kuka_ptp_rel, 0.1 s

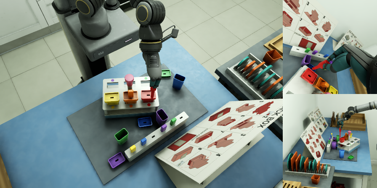R joints -32 15 -32 96 -18 41 43, 554 -18 241, 1 -1 -100, 86 -51 1, 2, tips 14 28 104, 13 48 105, 6 38 52. Torso joints 546. Base. Camera 817 -258 785, -40 29 -87, 56 83 2

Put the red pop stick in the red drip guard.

PTP_REL {A1 -0.59, A2 -1.09, A3 -0.17, A4 1.43, A5 -1.12, A6 -0.24, A7 0.92}
GRIP(0.1)
